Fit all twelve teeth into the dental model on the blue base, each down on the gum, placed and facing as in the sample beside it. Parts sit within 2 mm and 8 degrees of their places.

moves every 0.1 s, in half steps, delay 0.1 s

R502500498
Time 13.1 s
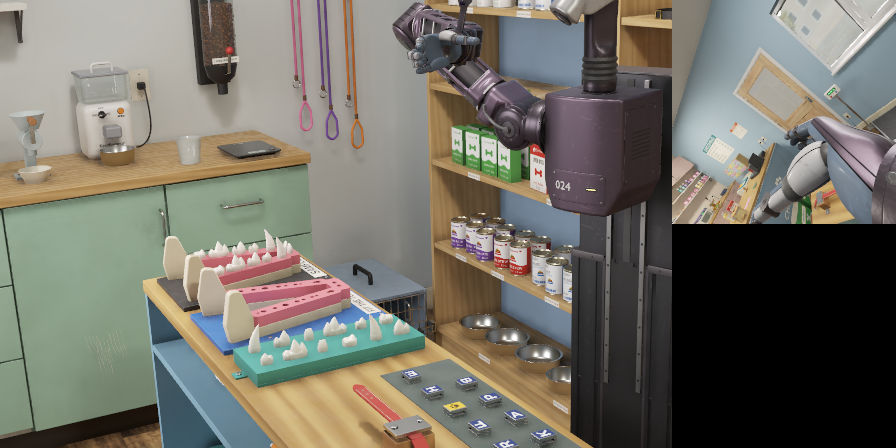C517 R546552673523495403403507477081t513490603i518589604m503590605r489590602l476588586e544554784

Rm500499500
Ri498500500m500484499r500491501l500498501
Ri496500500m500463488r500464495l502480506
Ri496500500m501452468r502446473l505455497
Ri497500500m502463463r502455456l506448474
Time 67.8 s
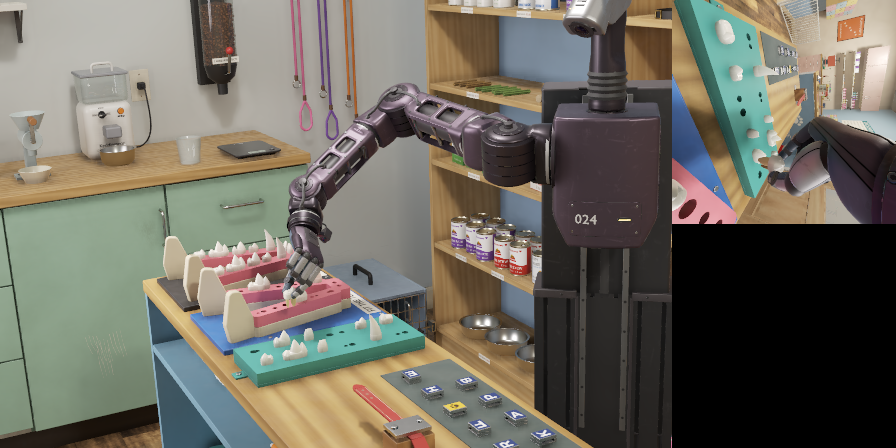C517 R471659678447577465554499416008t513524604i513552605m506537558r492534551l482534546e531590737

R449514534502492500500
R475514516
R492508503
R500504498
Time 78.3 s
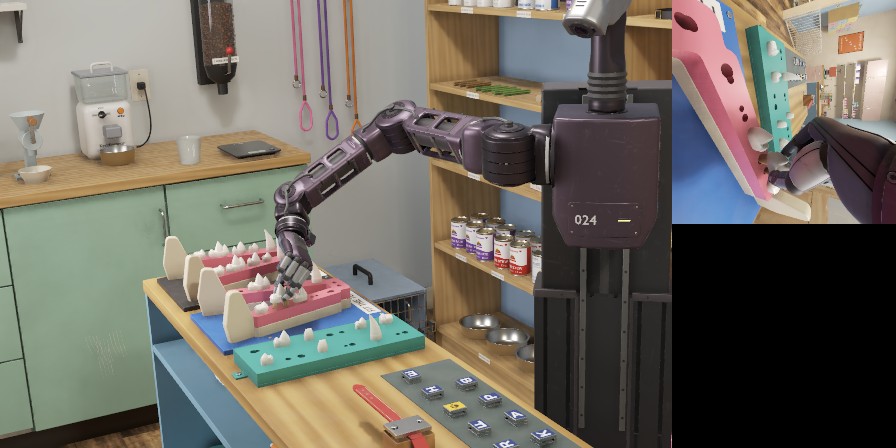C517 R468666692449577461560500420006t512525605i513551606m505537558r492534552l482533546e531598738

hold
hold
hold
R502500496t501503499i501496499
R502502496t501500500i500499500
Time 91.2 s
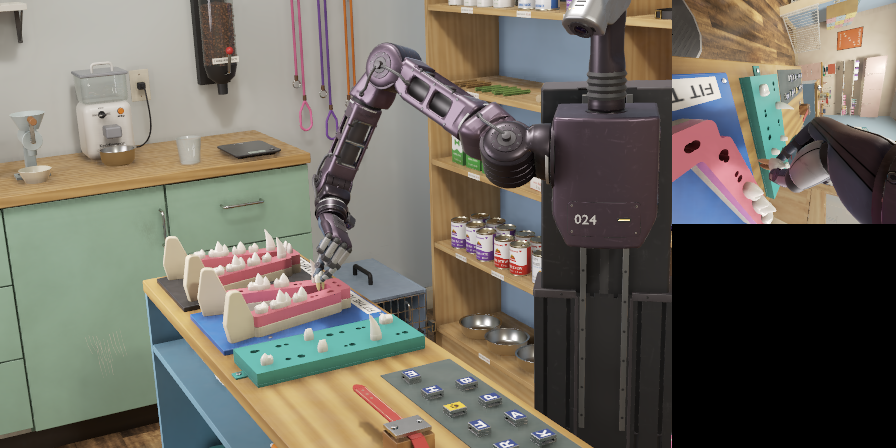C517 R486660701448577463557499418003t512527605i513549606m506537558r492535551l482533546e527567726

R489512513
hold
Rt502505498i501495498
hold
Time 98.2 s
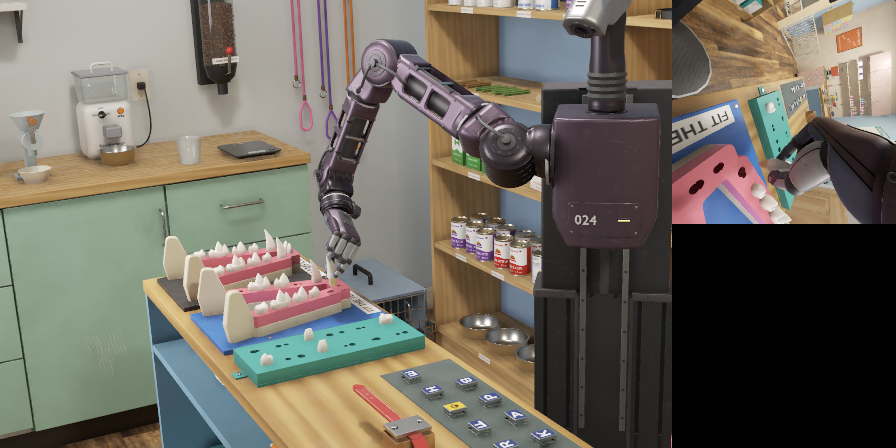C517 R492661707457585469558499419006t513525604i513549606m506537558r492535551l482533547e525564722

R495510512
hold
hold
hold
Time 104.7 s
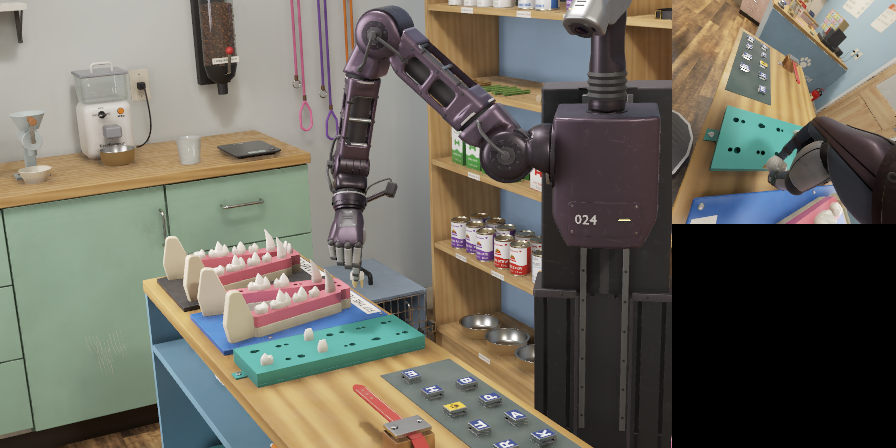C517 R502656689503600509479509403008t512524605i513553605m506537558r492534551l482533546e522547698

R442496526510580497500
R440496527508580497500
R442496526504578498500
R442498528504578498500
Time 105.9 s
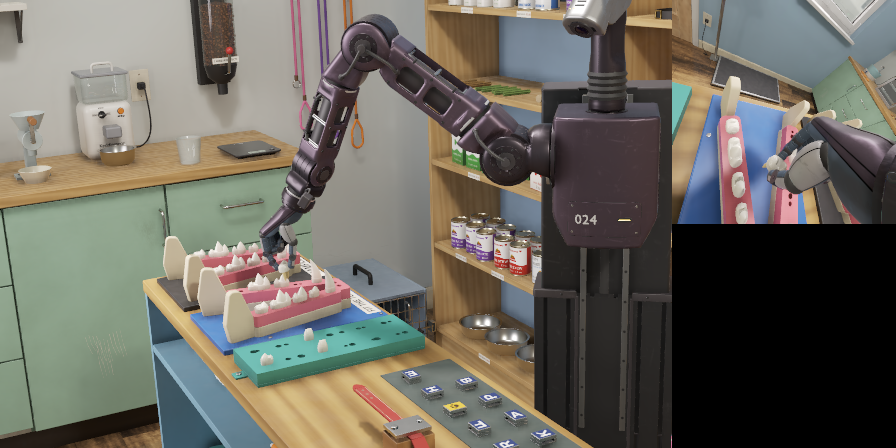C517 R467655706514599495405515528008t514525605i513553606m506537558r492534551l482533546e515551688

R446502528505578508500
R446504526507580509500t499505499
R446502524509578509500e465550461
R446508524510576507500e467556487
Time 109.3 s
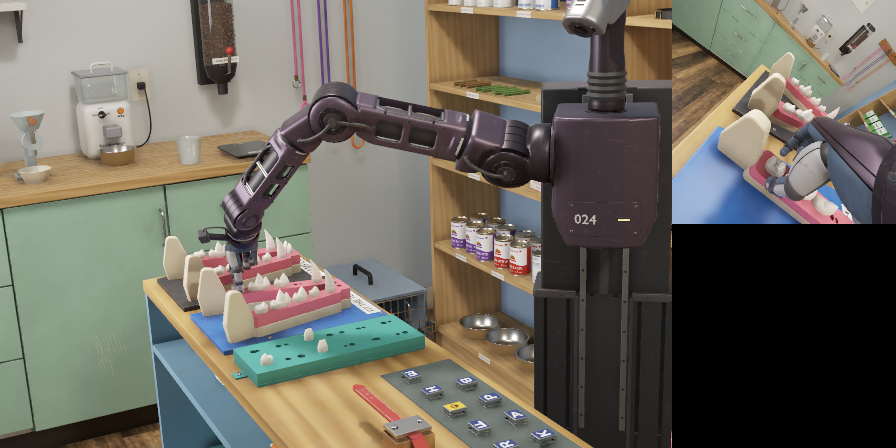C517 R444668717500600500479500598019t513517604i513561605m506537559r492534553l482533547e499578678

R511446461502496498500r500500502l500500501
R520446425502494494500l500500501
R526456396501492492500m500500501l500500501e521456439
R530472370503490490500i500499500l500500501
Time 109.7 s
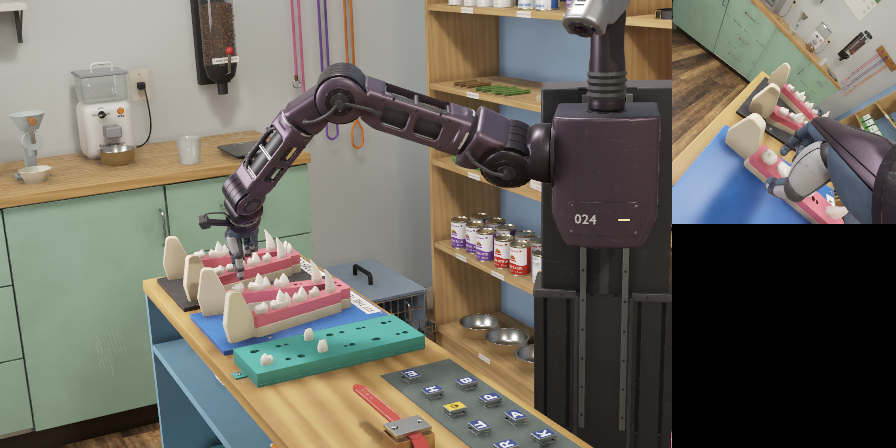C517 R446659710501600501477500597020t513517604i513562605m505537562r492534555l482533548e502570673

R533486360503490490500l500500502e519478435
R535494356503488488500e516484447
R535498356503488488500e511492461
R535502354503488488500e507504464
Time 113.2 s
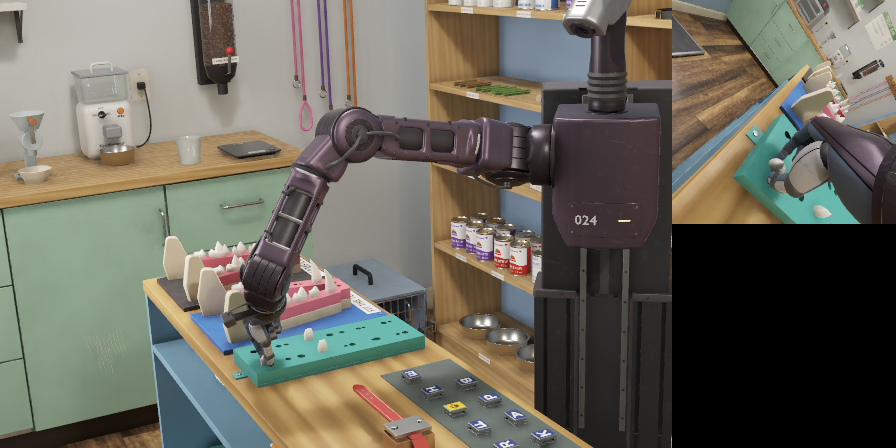C517 R463676642517598508459500591010t513523604i513554605m505536562r492534555l482533550e503583644

Rt500498500i500495500
Ri501495500
Ri501495500
Rt500503500i500497499l501500499
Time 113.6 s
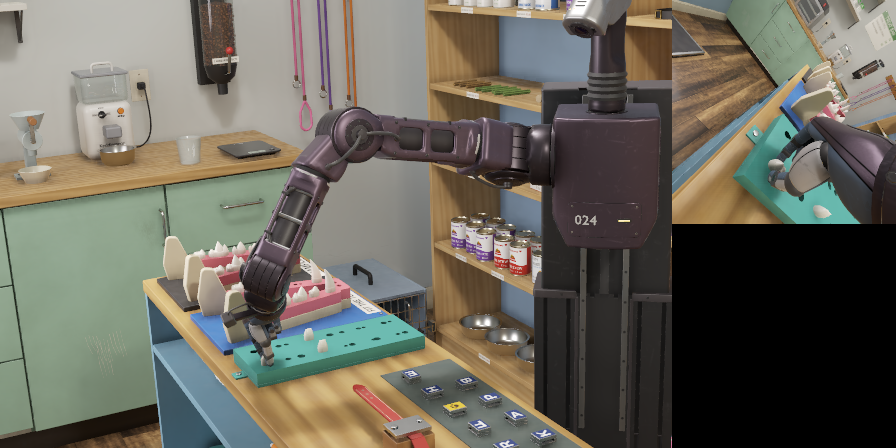C517 R463676642517598508459500591007t513523604i513549606m505537562r492534555l482533550e503583644

Rt500505499i500496498m500500498r500501498l501500498
Rt500507499i500495498m500500497r500500498
Rr500500498l500500498
R502492500t500504500m500500497r499500498l500500498
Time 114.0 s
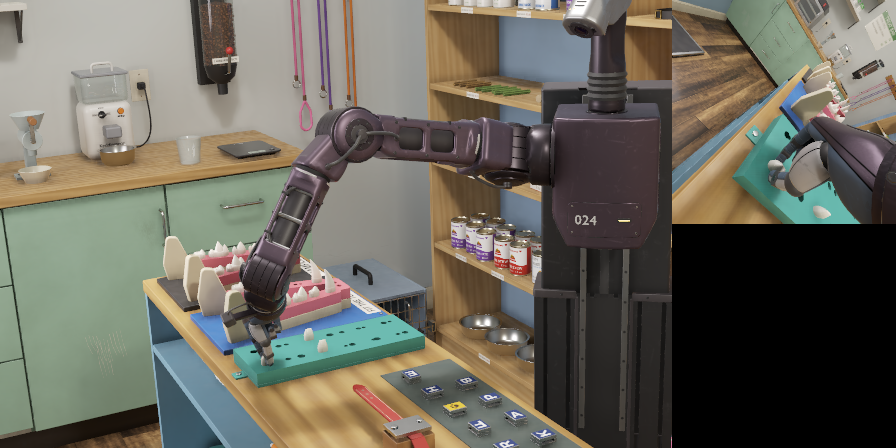C517 R463676642517598508459500591005t513525604i513547605m505537562r492534554l482533549e503583644

R504480500
R504466500i501495498m500500498
R502450500r500501499l500500499
R502434504498496498500
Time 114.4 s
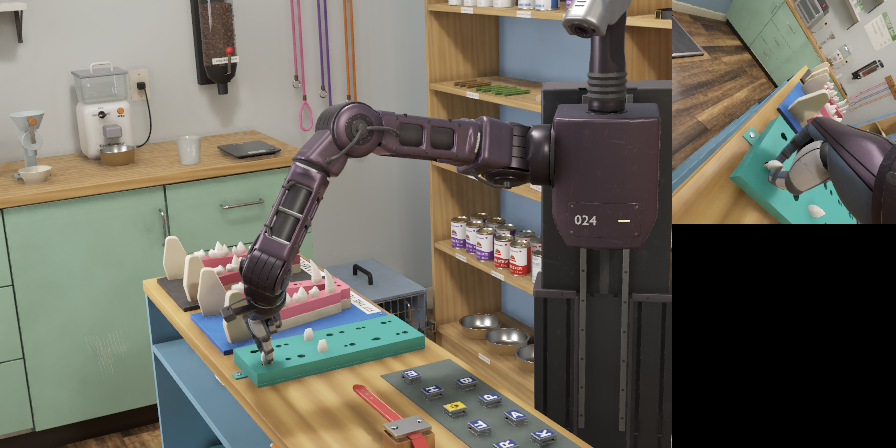C517 R463673642517598508459500591004t512525605i513547605m505537558r491534552l482533547e504580645

R503418512494488496500e513432539
R506426529487474491500
R507450545477458486500
R508478559471444480500
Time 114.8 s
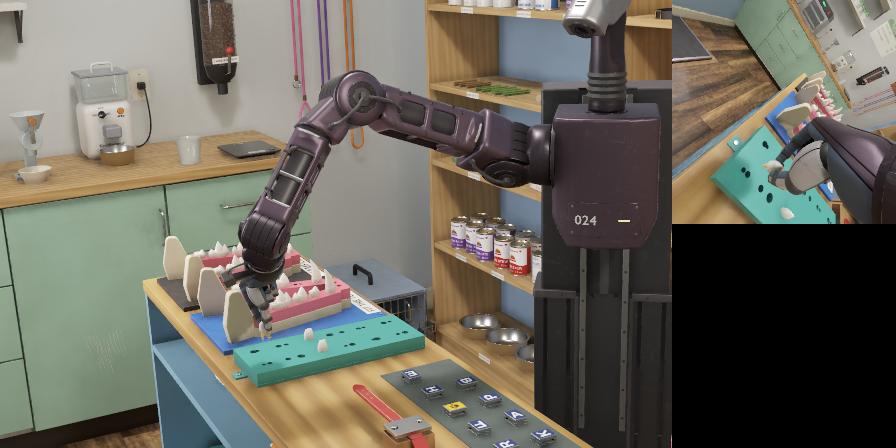C517 R463659644519598505452505587005t512525605i514547605m505537558r492535551l482533546e506568653

R507492567472436476500t501505498i500497499
R507496567476432472500e503490617
R507498563480430470500e506502603
R507498561484430471500
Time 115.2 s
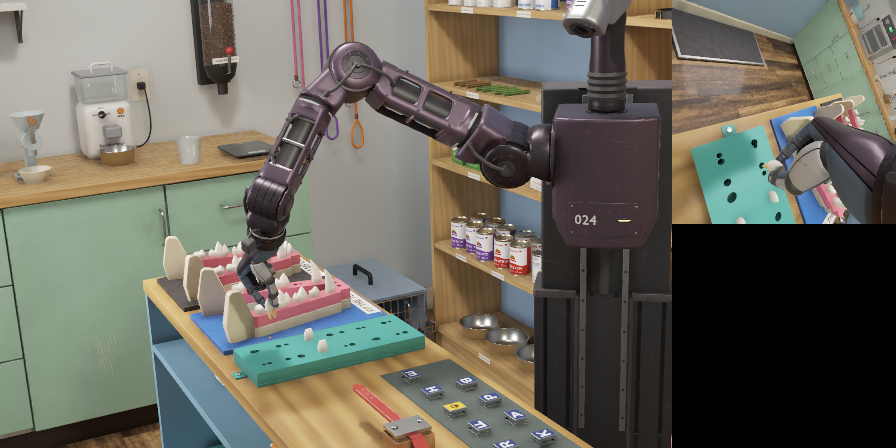C517 R464656656535594498424530558004t513525604i514547605m505537558r492535551l482533546e506561677

R509498561490430473500
R509496561494430475500
R510496559498430480500
R512498559501430484500
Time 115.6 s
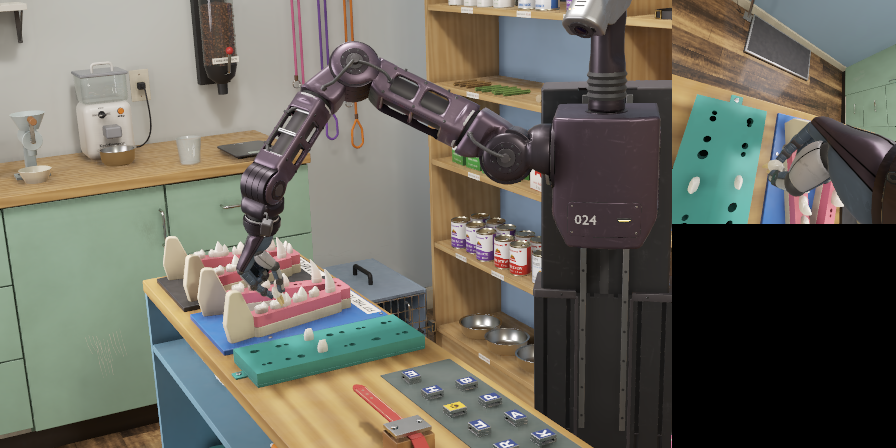C517 R466655669550586511414549515004t513525604i513547605m505537558r492535551l482533546e508564693

R514498559503430490500
R513498561502430496500
R515498561500430500500
R517498562498430504500
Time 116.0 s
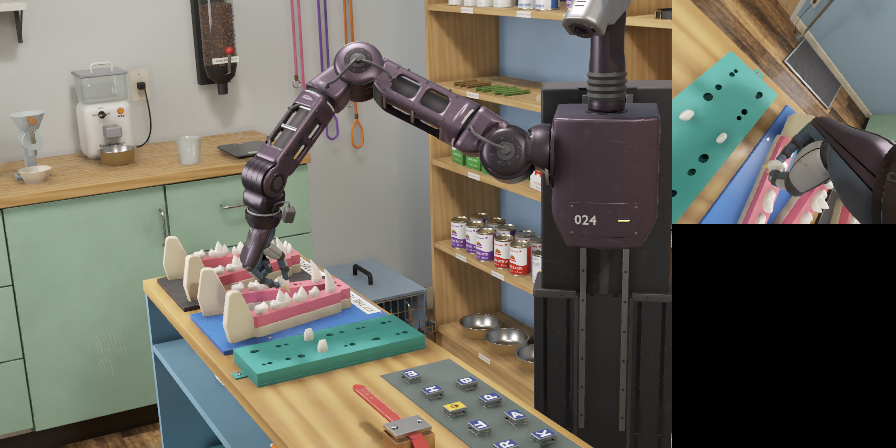C517 R468655680548582532419555480004t513525604i513547605m505537558r492535551l482533546e511564702

R517498562495430510500
R517498563489430513500
R519498566485430515500
R519498568479430516500
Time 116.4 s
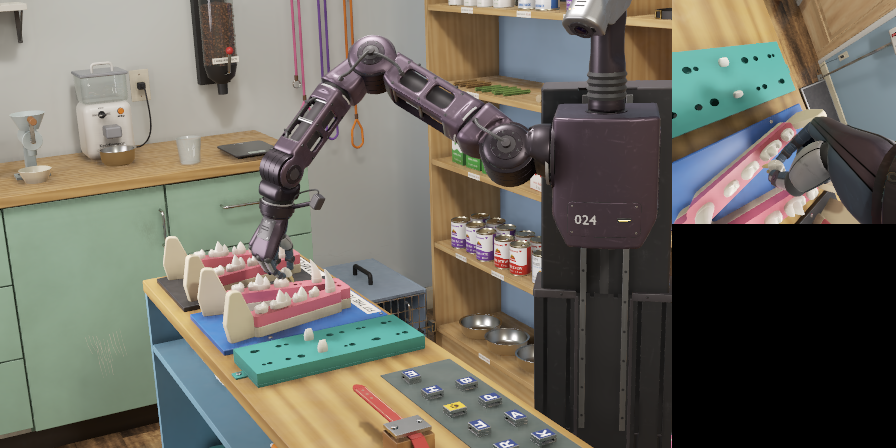C517 R470655693525585547435551443004t513525604i513547605m505537558r492535551l482533546e519563715

R517500569475432516500
R517502569469432514500
R515504571465430509500
R513510567463430507500
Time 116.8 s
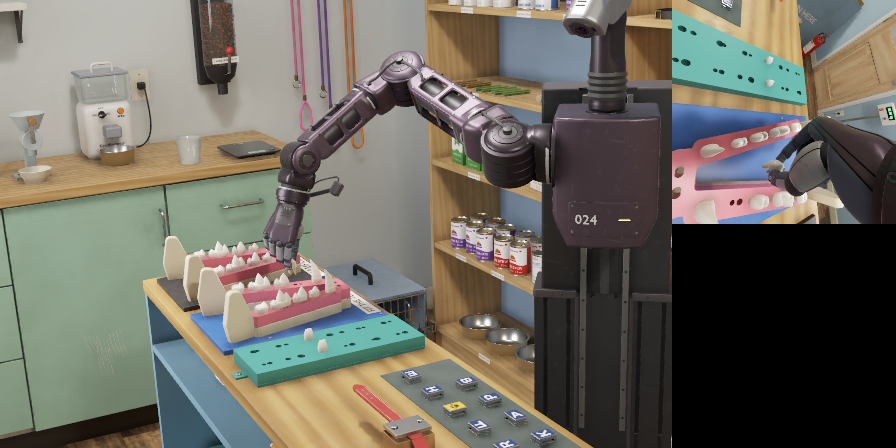C517 R472655709492593535470531410004t513525604i513547605m505537558r492535551l482533546e535576737

R511520563462434503500e512612523
R508526551468446500500e486572499
R505524535476462498500e471542490
R503518518488476499500e473518490
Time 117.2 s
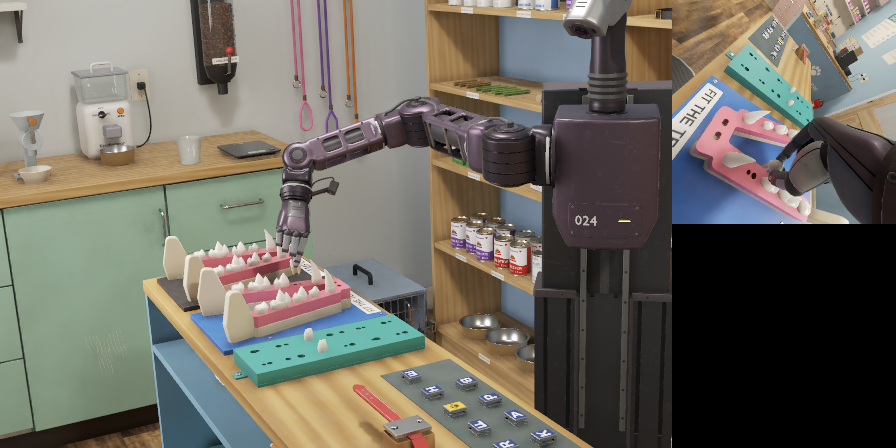C517 R474659721481598503511505401004t513525604i513547605m505537558r492535551l482533546e541598744

R504512506e483500493
R502506500e488494495
Re494496496
hold
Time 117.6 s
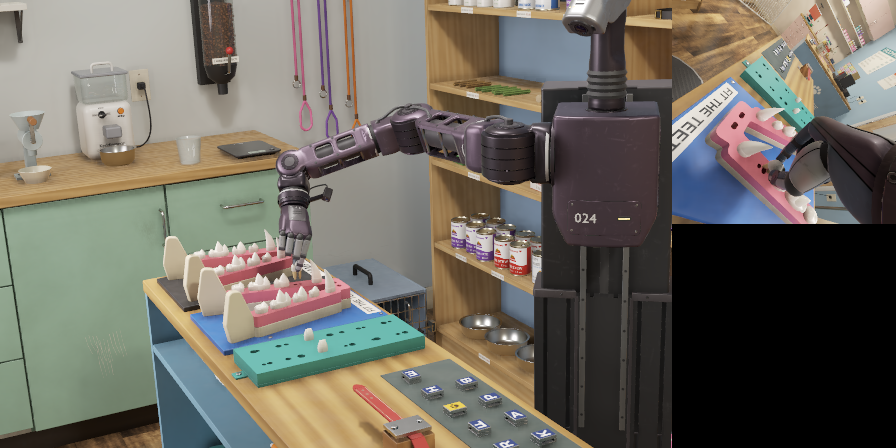C517 R474662723481598496521500402004t513525604i513547605m505537558r492535551l482533546e538600742

hold
hold
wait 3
R500500494
hold
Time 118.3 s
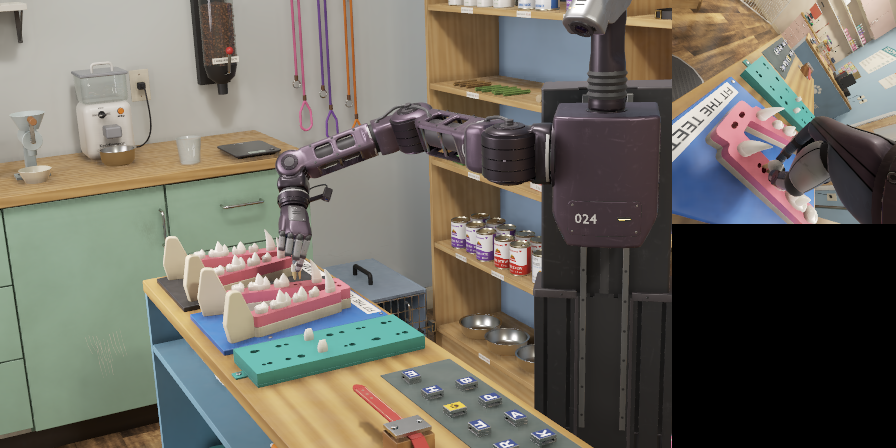C517 R474662723481598496521500402004t513525604i513547605m505537558r492535551l482533546e538599742

hold
hold
R502498496
R504500494
R504504494
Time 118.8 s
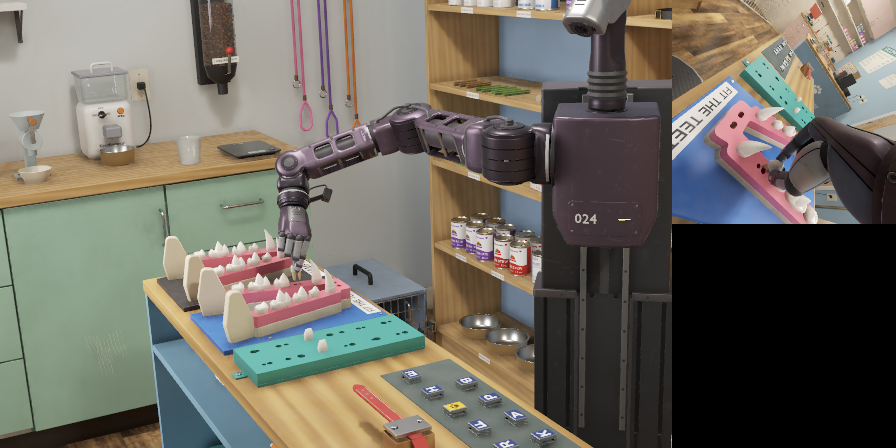C517 R474662723481598496521500402004t513525604i513547605m505537558r492535551l482533546e537600742

R502506496
R502512496
R502518496
R502524496
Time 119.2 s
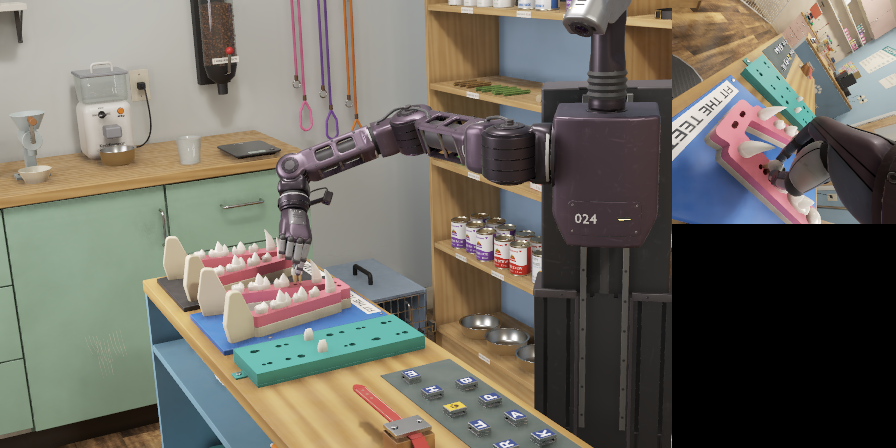C517 R474664722481598496521500402004t513525604i513547605m505537558r492535551l482533546e538600742

R502524498
R500516498
hold
R502498496
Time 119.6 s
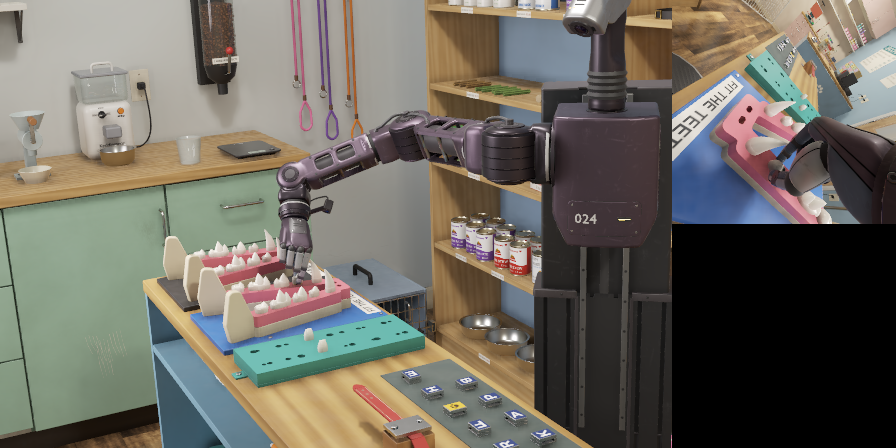C517 R474668722481598496521500402004t513525604i513547605m505537558r492535551l482533546e537603742

hold
hold
R502500498t500502500i500498500
R500502498t501500500i500499500
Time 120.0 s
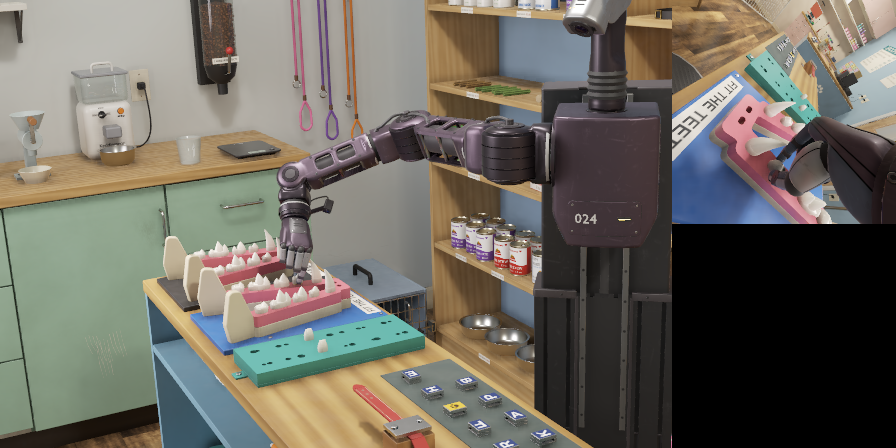C517 R474668722481598496521500402004t513525604i513547605m505537558r492535551l482533546e537603742

Rt500498500i500502500
Rt500496500i500504500
Rt499494500i499510500m500500501r500500501l500500501
R502496496i499509500m500500502r500499502
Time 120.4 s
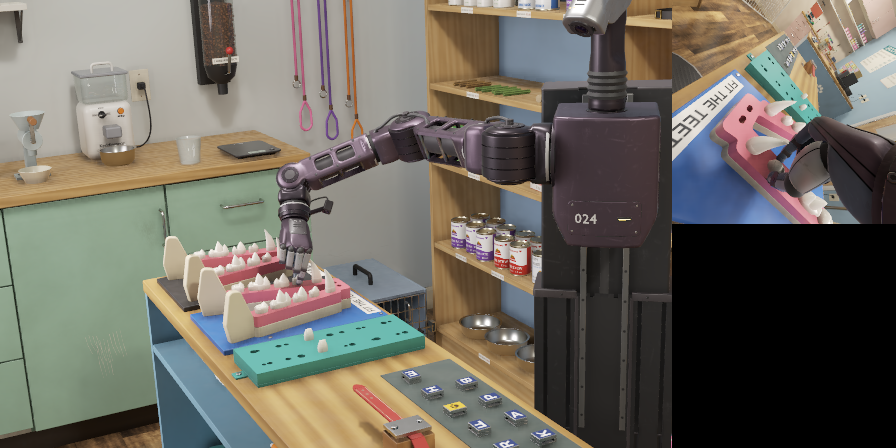C517 R474669722481598496521500402008t513523604i513550605m505537558r492535551l482533546e537604742

R502486496t500499500m500499503r500499503
R502472494i500502500m500499503l500500501
R505458482500498502500m500500502r500500502l500500501e506472504
R509454463498496506500m500500502r500500502l500500501
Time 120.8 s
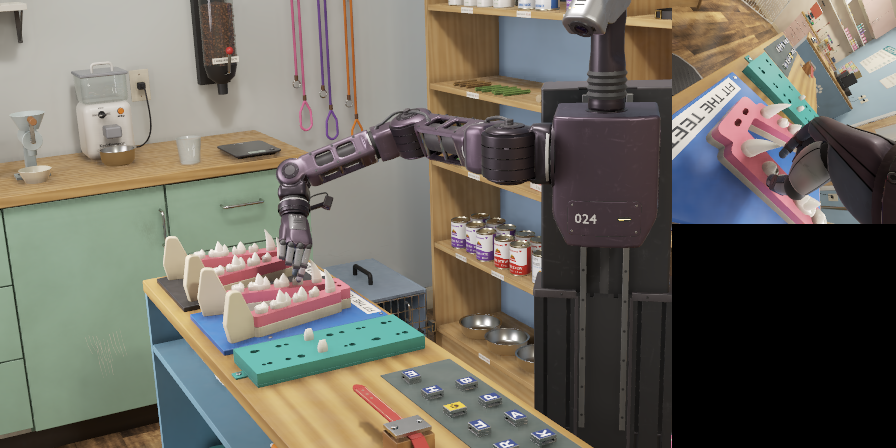C517 R474665722481598496521500402014t513520604i513558605m505536561r492534554l482533548e537602742

R515466431497494510500m500501501l500500501
R521480403497492514500l501500501e517480507
R525490382495490518500e514484505
R528492370494490520500l501500501
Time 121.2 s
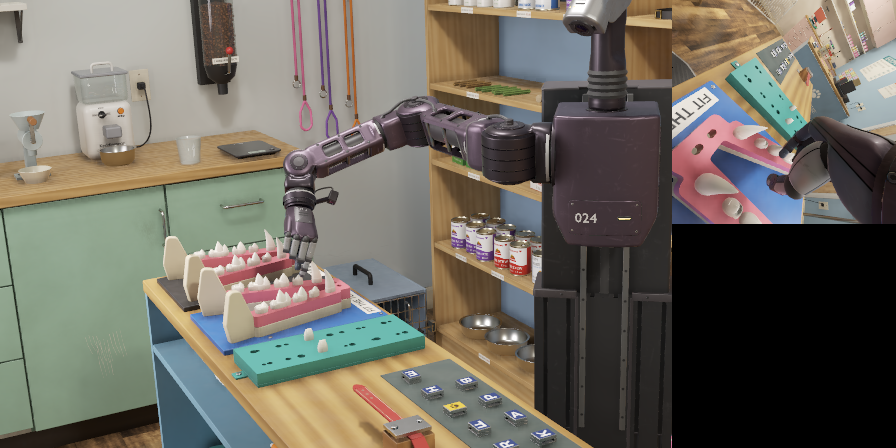C517 R477660711476597494525500403014t513521604i513558606m505536562r492534555l482533549e541597744

R528494366492488519500
R528498366492488519500
R526504364492488519500
R526506368492488519500e450488472
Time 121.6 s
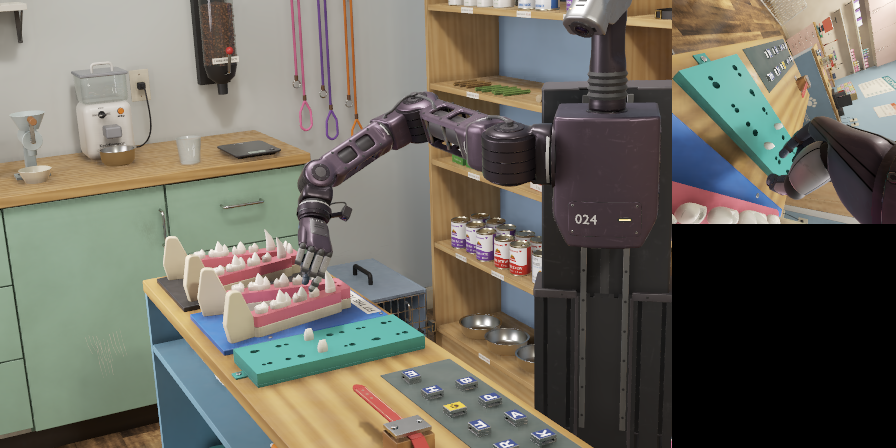C517 R481659685464593488532500405014t513521604i513558606m505537562r492534556l482533550e540594743

R526508374493488517500
R523514385493490515500
R519534411493492512500
R515554439495494508500
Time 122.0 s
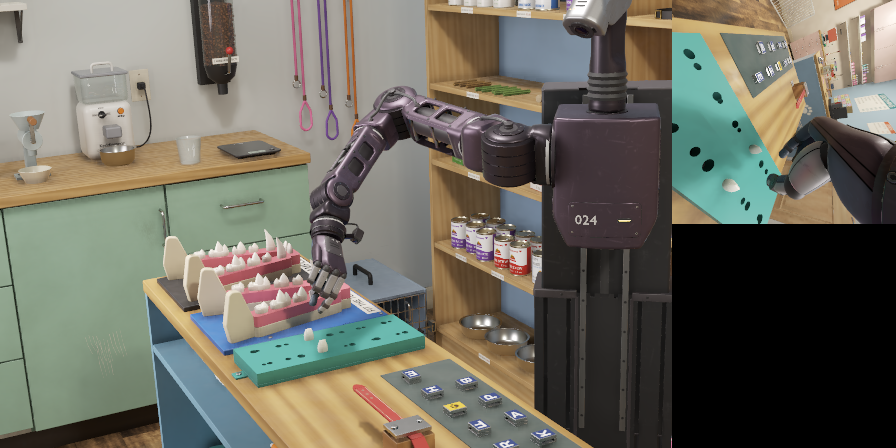C517 R486661658454586480539500408014t513521604i513558606m505537562r492534556l482533550e530590737

R508562469
R503560488
R502546498500500502500
R502534498
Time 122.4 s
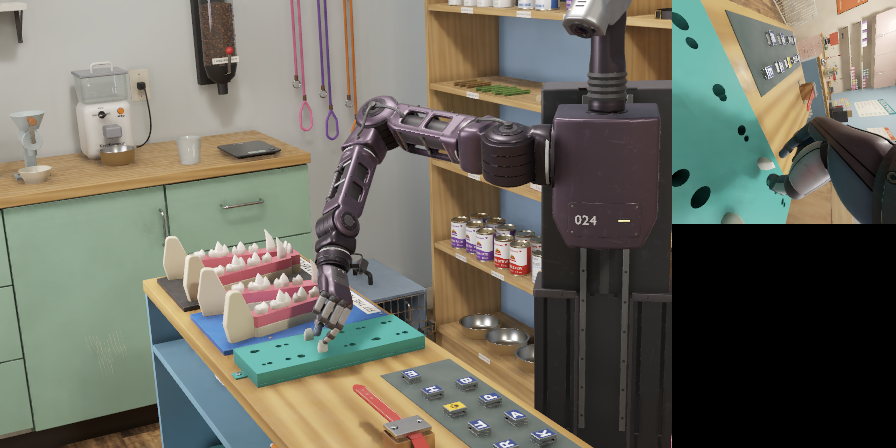C517 R487673653452585478541500409014t513521604i513558606m505537562r492534556l482533550e521594730

R502518498
hold
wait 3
Rt500504501i500494500
hold
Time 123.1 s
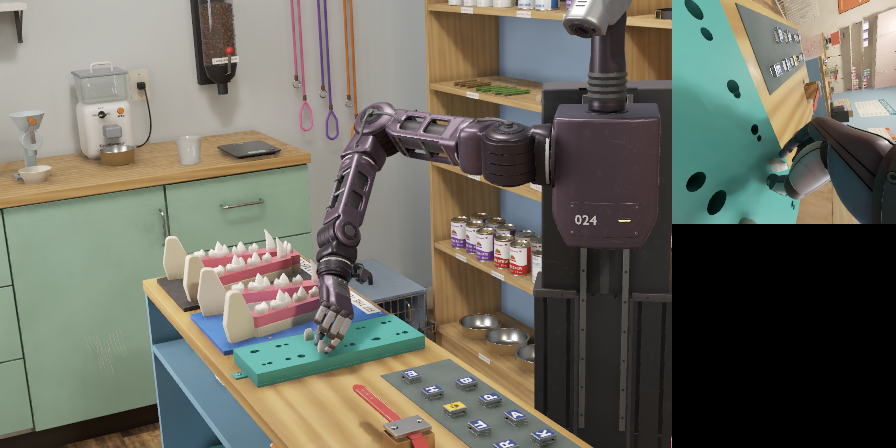C517 R487676653452585478541500409014t513521604i513558606m505537562r492534556l482533550e520597730

Rt500504500i500494500
Rt500506500i501494500
Rt500506500i501494500
Rt500505500i501494500
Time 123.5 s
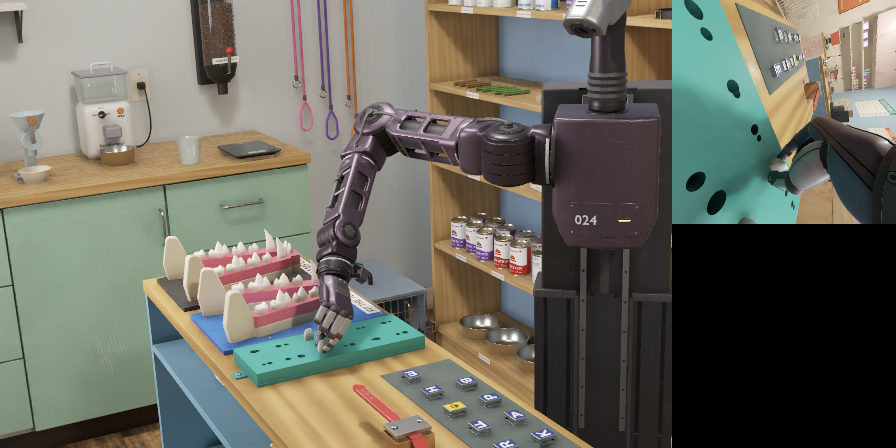C517 R487676653452585478541500409006t513525605i513551606m505537562r492534556l482533550e520597730

Rt500502499i500498499
Rt501505498i501493498m500500499r500500499
R502494498m500500498r500500498l500500498
R502482498t500506498m500500497r500500497
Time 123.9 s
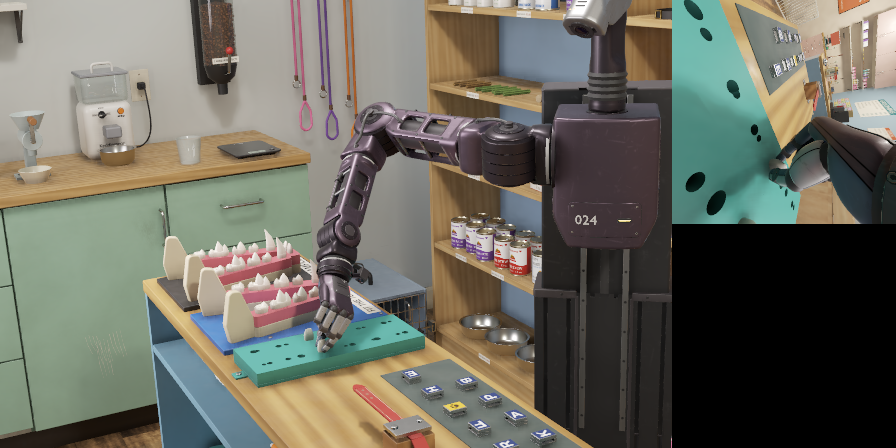C517 R487676653452585478541500409003t513528605i513549606m505537562r492534556l482533550e520597730

R502466498t500506499
R502452498m500500497r500500498l500500498
R502436506500506500500r500501498e519452510
R504420520500516500500e533426513
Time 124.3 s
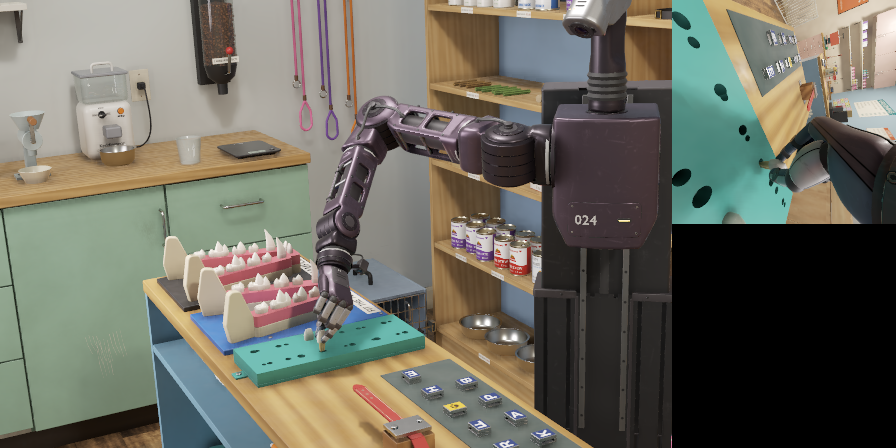C517 R487670653452585478541500409002t513528605i514548606m505537559r492534553l482533547e522593731

R508412547500534500500e551392510
R510408575500552500500
R511426589500562500500e574358480
R509456589500562502500e548372450
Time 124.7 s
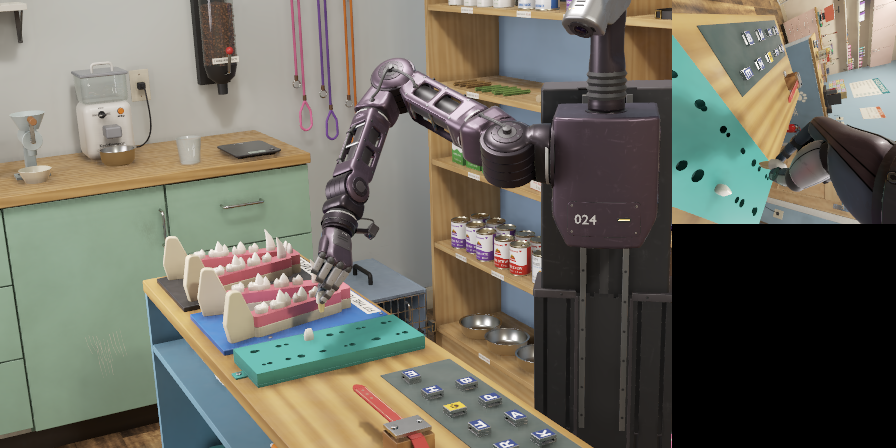C517 R488656660449585486526500404002t512528605i514548606m505537557r492534551l482533546e531572732

R508482581500558502500e503384406
R508492585500562500500e475398380
R508496601500572500500e470430391
R509500619500582500500e467462411
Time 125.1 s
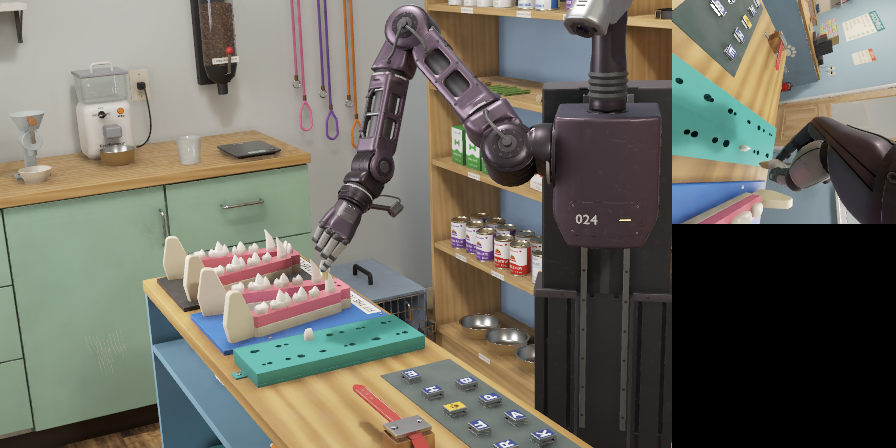C517 R490648680448585510480500402002t512528605i514548606m505537557r492534551l482533546e535548716

R510502627500586500500e454488420
R509512625502584500500e436512425
R505530617504580500500e420542444
R504548601502568500500e424562476
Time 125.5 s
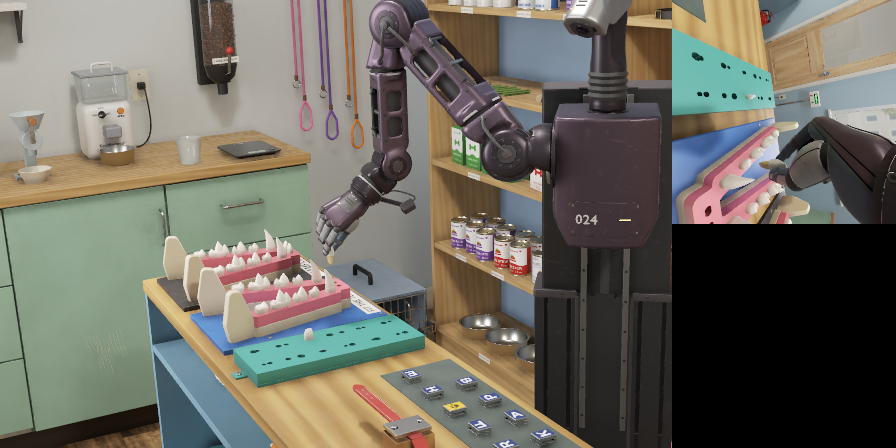C517 R492648705462585536431499428002t512528605i514548606m505537557r492534551l482533546e527544700

R504558575502550500500e438568503
R505556544502530500500
R505542518502514500500
R504528502
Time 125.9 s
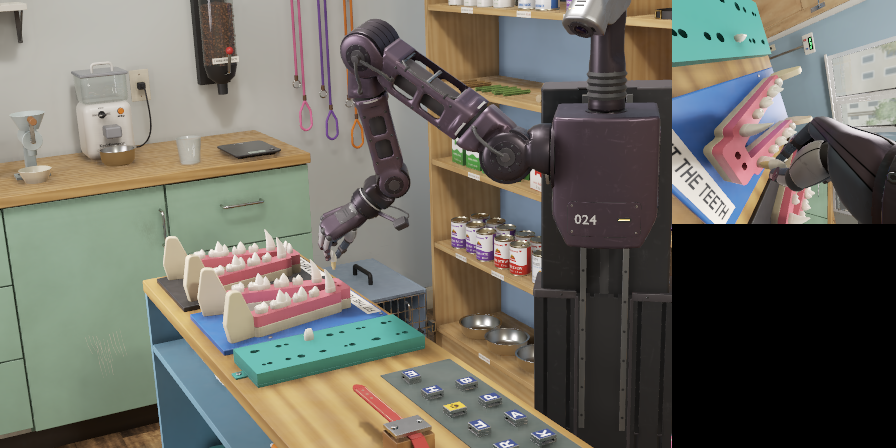C517 R492658721477585547410500457002t512528605i514548606m505537557r492534551l482533546e515556698

R502516496
hold
R500502498
hold
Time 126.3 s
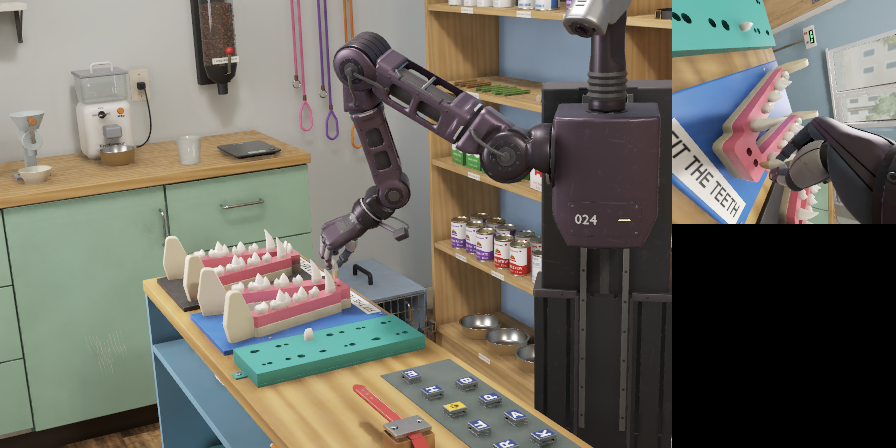C517 R493662722478585548409500459002t512528605i514548606m505537557r492534551l482533546e512560699

hold
hold
Rt502506498
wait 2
R500504498
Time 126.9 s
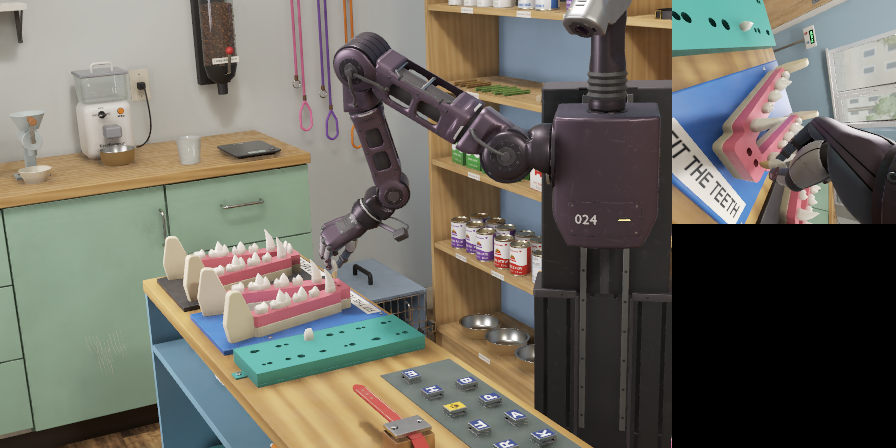C517 R493662722478585548409500459002t513528605i514548606m505537557r492534551l482533546e512560699

R500510498500498500500
R500516498
R502520496
R502524496
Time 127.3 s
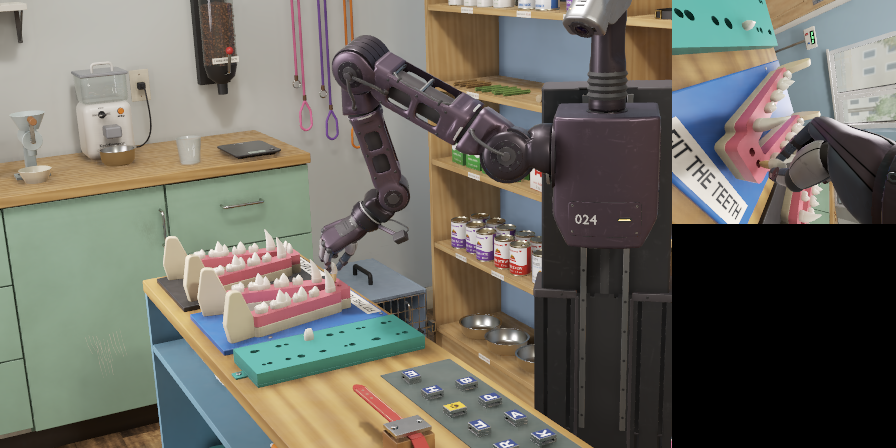C517 R492664722478585548409500458002t513528605i514548606m505537557r492534551l482533546e511562700

R502524496
R502514498
R502506498
R502500498
